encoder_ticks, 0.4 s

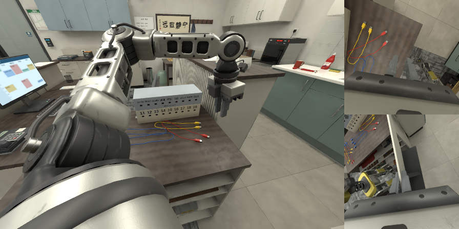R joints 131 66 -122 82 -41 88 -35, 451 -323 330, 4 58 -82, 77 -54 -35, 4. L joints 130 57 -118 108 107 -82 32, 437 258 271, 15 -4 -99, -26 -97 0, 22. Torso joints 462. Base. Head 55 35. Camera 91 72 503, 47 67 -57, 82 -57 0
3543,2793,664,2977,1577,3049,1654,4,3524,2696,703,3281,3263,1119,2407,22,462,0,0,2048,2674,2447

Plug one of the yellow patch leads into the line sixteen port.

3542,2793,664,2973,1581,3052,1654,0,3413,2767,666,3191,3180,1265,2168,22,463,0,0,2048,2674,2447
